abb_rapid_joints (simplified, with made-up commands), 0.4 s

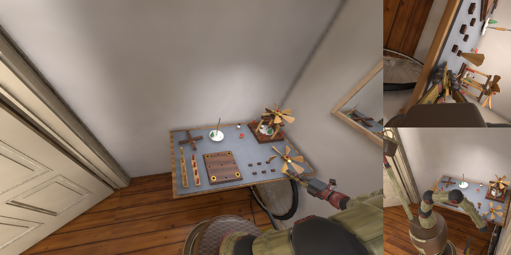R joints 72 22 42 88 73 65 101, 422 -427 41, 81 30 -50, 32 48 81, 2. Torso joints 173. Base. Camera 54 187 826, 69 2 -72, 2 -100 0
MoveAbsJ [72.0,22.4,42.3,87.6,73.1,64.9,100.7], v10, fine, tool0;
g_MoveTo 1.7;
Set_torso [172.8];
Set_base [0.0,0.0,0.0];

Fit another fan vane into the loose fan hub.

MoveAbsJ [71.5,23.0,42.1,86.9,73.8,64.6,101.2], v20, fine, tool0;
g_MoveTo 0.4;
Set_base [0.1,0.0,0.0];
